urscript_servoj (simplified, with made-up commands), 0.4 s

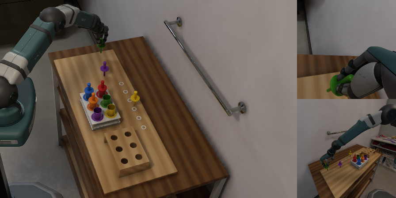R joints -60 64 64 14 0, 414 647 921, 0 0 -100, 50 87 1, 6, tips 15 35 124, 24 54 126, 6 57 126. Torso joints 724. Base. Camera 388 -1052 2302, 13 68 -72, 99 -8 10
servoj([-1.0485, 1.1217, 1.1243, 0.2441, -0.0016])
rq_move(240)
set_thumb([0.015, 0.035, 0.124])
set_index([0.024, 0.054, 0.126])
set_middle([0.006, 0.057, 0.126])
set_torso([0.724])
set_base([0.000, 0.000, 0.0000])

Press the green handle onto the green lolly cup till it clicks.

servoj([-0.9884, 0.8484, 1.4813, 0.1645, 0.0001])
rq_move(255)
set_thumb([0.016, 0.041, 0.123])
set_index([0.023, 0.050, 0.125])
set_middle([0.006, 0.053, 0.124])
